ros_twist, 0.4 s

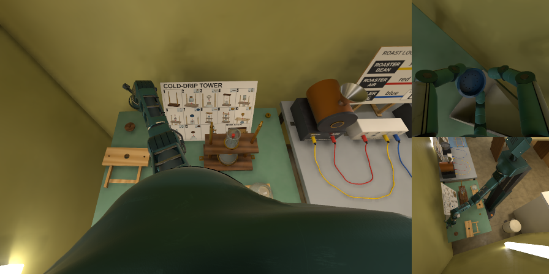R 704 95 850, 49 -25 -84, -3 -96 27, 49, tips 0 -37 152, 20 12 149, -33 19 152. Base. Camera 93 -16 1553, 46 -12 -88, -25 -97 0

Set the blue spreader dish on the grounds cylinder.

twist: {linear: {x: 0.000, y: 0.000, z: 0.093}, angular: {x: 0.00, y: 0.00, z: 0.00}}
gripper: {position: 0.035}
thumb: {thumb_x: 0.000, thumb_y: 0.000, thumb_z: 0.000}
index: {index_x: 0.000, index_y: 0.000, index_z: 0.000}
middle: {middle_x: 0.000, middle_y: 0.000, middle_z: 0.000}
cmd_vel: {linear: {x: 0.000, y: 0.000}, angular: {z: 0.000}}
